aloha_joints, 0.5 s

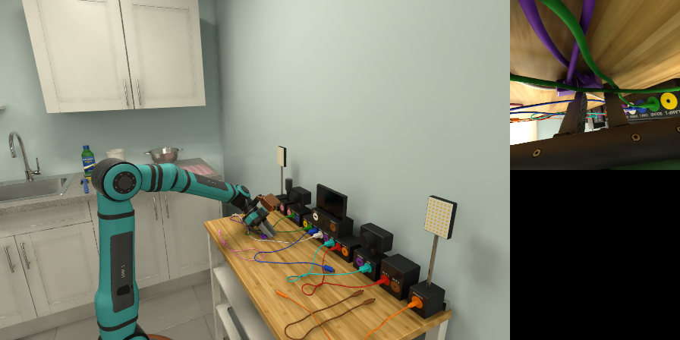R joints -8 2 115 -56 66 106, 685 -83 879, 23 -73 -64, 95 30 0, 23. Camera -49 -910 1482, 60 76 -27, 78 -62 -3
[-0.140, 0.036, 2.005, -0.975, 1.155, 1.859, 0.21]

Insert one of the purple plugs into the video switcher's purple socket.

[-0.182, 0.030, 2.015, -0.958, 1.181, 1.868, 0.21]
